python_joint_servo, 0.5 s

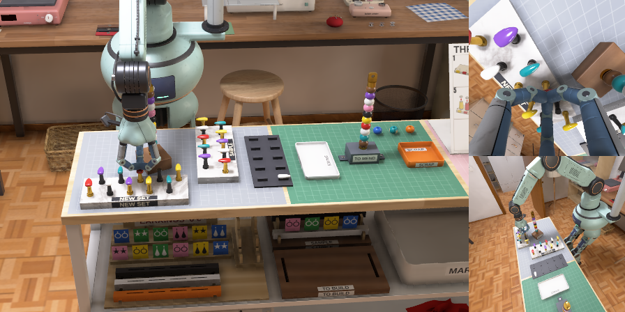R joints 2 45 85 0 43 -122, 559 -17 57, 0 0 -100, -50 86 0, 0, tips 0 -6 131, 6 3 132, -5 3 131. Torso joints 287. Base. Camera 1926 93 965, -84 8 -54, 8 100 1
arm.servo_j([0.029, 0.781, 1.481, 0.001, 0.758, -2.128])
arm.gripper.move(0.000)
arm.move_thumb(0.000, -0.006, 0.131)
arm.move_index(0.006, 0.003, 0.132)
arm.move_middle(-0.005, 0.003, 0.131)
torso.move(0.287)
base.move(0.000, 0.000, 0.000)

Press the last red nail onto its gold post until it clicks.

arm.servo_j([0.028, 0.825, 1.464, 0.001, 0.736, -2.128])
arm.gripper.move(0.023)
arm.move_thumb(0.000, 0.014, 0.114)
arm.move_index(-0.020, -0.012, 0.103)
arm.move_middle(0.020, -0.012, 0.102)
